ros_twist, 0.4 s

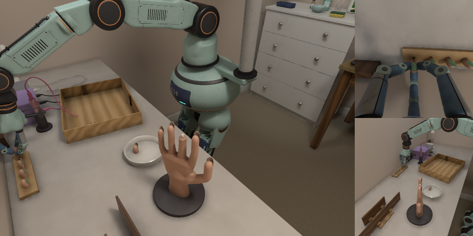R 726 -23 58, 19 0 -98, 45 89 9, 11, tips 0 -15 145, 12 8 146, -9 6 145. Base. Camera 610 724 579, -47 -66 -59, -81 58 -1

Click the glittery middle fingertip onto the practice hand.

twist: {linear: {x: -0.044, y: 0.107, z: 0.148}, angular: {x: 0.03, y: -0.16, z: 0.08}}
gripper: {position: 0.022}
thumb: {thumb_x: 0.000, thumb_y: 0.000, thumb_z: 0.000}
index: {index_x: 0.000, index_y: 0.000, index_z: 0.000}
middle: {middle_x: 0.000, middle_y: 0.000, middle_z: 0.000}
cmd_vel: {linear: {x: 0.000, y: 0.000}, angular: {z: 0.000}}
